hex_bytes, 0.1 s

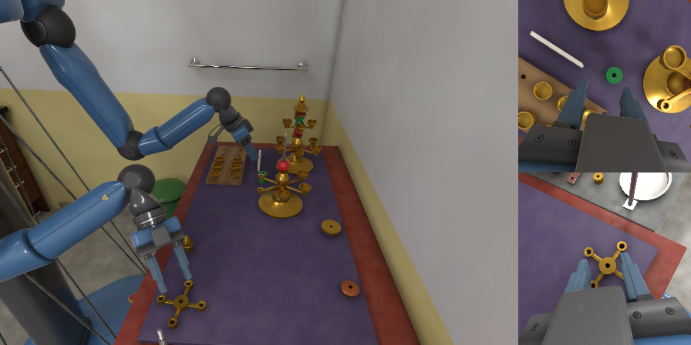R -167 512 381, 40 74 -54, -81 0 -59, 44. L -17 469 869, 44 88 16, 34 0 -94, 48. Base. Camera 596, 1 54 84, 100 -2 0

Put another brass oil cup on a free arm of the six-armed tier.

80080080080080080088375F7037F883880577D7BF800800800
